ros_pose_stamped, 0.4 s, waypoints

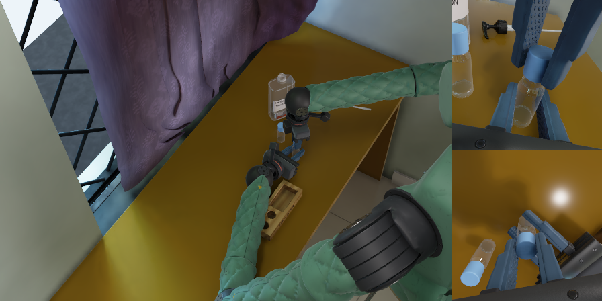R 689 -85 87, 0 1 -100, -92 39 0, 22. L 690 -91 33, 23 -92 -31, -97 -24 0, 24. Base. Camera -254 763 1860, 49 -30 -82, -58 -81 -5
right_pose: {position: {x: 0.6894, y: -0.0849, z: 0.0872}, orientation: {x: -0.554, y: 0.833, z: 0.003, w: 0.002}}
right_gripper: {position: 0.0221}
left_pose: {position: {x: 0.6901, y: -0.0911, z: 0.0328}, orientation: {x: 0.637, y: -0.501, z: 0.462, w: 0.361}}
left_gripper: {position: 0.0240}
base: {forward: 0.0000, left: 0.0000, turn_left: 0.000}

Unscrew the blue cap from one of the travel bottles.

right_pose: {position: {x: 0.6901, y: -0.0865, z: 0.0879}, orientation: {x: -0.867, y: 0.499, z: 0.000, w: 0.002}}
right_gripper: {position: 0.0000}
left_pose: {position: {x: 0.6904, y: -0.0893, z: 0.0321}, orientation: {x: 0.637, y: -0.500, z: 0.462, w: 0.361}}
left_gripper: {position: 0.0000}
